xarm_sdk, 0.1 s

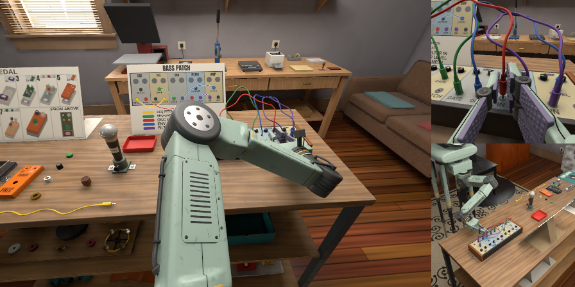R 817 -259 945, 98 17 -8, 17 -98 0, 10. Base. Head -4 36. Camera 243 -6 1336, 81 -6 -59, -7 -100 0
arm.set_servo_cartesian([817.5, -259.4, 945.0, -178.2, -85.1, 8.2])
arm.set_gripper_position(71)
base.move(0.0, 0.0, 0.0)
head.move(-4.0, 36.0)

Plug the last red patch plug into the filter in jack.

arm.set_servo_cartesian([817.5, -259.4, 937.0, -178.7, -84.9, 8.6])
arm.set_gripper_position(0)
base.move(0.2, -0.1, 0.0)
